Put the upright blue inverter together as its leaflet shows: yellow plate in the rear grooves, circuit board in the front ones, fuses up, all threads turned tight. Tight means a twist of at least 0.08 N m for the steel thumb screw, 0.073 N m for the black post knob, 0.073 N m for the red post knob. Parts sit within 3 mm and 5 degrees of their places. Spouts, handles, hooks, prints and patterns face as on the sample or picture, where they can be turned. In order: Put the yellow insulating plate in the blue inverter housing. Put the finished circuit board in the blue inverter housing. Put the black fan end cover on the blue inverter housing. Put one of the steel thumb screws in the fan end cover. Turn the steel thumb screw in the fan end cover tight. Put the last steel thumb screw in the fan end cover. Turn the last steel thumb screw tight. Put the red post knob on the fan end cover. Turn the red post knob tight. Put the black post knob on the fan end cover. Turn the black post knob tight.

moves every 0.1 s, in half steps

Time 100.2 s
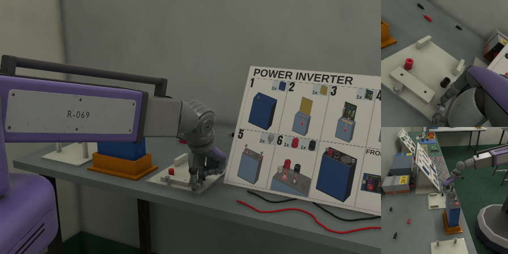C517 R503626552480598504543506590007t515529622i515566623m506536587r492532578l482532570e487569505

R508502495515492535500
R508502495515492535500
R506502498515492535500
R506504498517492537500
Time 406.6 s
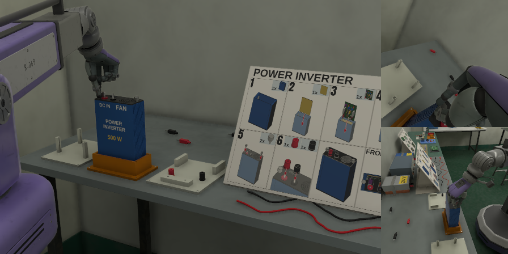C517 R437577598501600500527500596000t516540623i521555621m507535582r492530576l483531565e430529545

Rt503512494i497493497
Rt502511495
Ri499494498
hold
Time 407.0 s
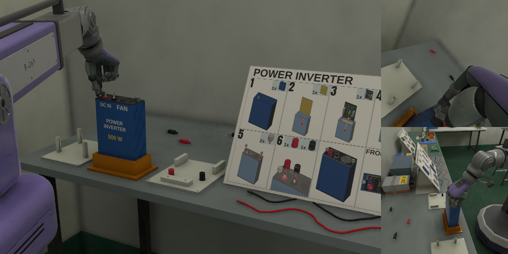C517 R437577598501600500527500596000t518543621i518554620m506535582r492530576l483531565e430529545

Rt498494501i498509502
Rt498491500i498512502
Rt497492500
Rt493496500i504504501
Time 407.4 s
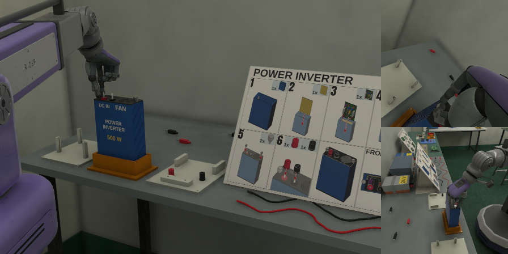C517 R437577598501600500527500596000t517535621i516565622m507534582r492530576l483531565e431529545

Rt489501500i508498500
Rt488505500i510495499
Rt491507500i507494499
Rt496509499i501493499
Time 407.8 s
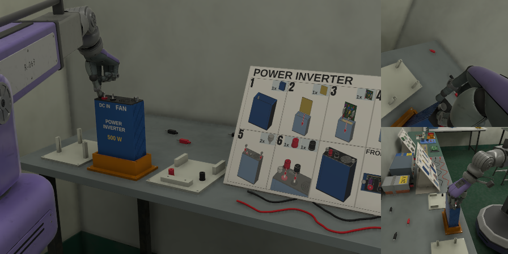C517 R437577598501600500527500596000t509536623i526561622m506535582r492530576l483531565e430529545

Rt502513497i496490498
Rt506516495i495488496
Rt507512497i497494498
hold
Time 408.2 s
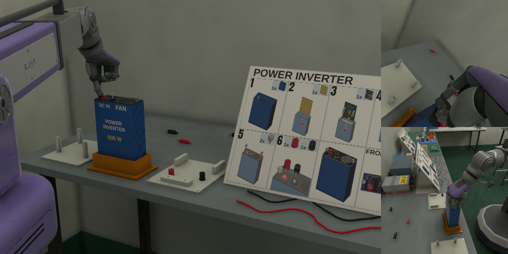C517 R437577598501600500527500596000t511539623i523554621m506536582r492530576l483531565e430529545

Rt506512496i497495498
Rt506512495i497494498
Rt506513494
Ri498493498
